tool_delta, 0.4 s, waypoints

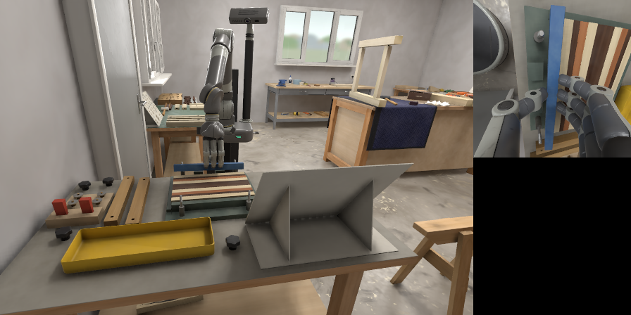R -92 418 972, 3 97 -24, 19 -24 -95, 14, tips 0 -19 175, 30 18 178, 0 18 178, -30 18 178. Base. Camera 1353, 1 37 93, 100 -3 0

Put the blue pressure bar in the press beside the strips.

R499490521476498499486t500524489i500487496m500485494r500486495 B500500500
